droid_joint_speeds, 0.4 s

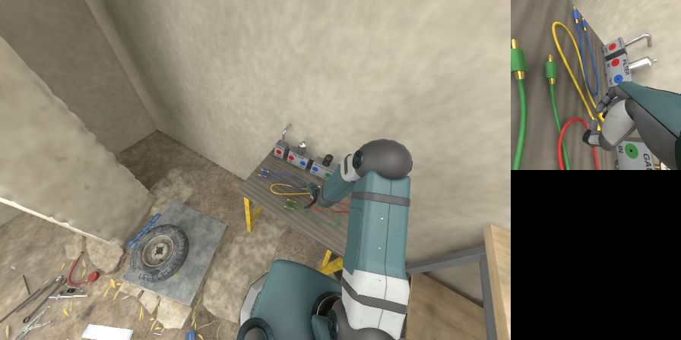R joints -16 50 119 -31 -31, 555 133 40, 22 -26 -94, 76 64 0, 8, tips 18 30 106, 18 63 107, 6 43 73. Torso joints 671. Base. Camera 7 206 856, 55 28 -79, 45 -89 0

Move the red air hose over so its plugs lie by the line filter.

[0.02, 0.15, -0.10, -0.05, -0.01, 0.88, 0.000, 0.000, 0.000, 0.000, 0.000, 0.000, 0.000, 0.000, 0.003, 0.000, 0.000, 0.000, 0.000]
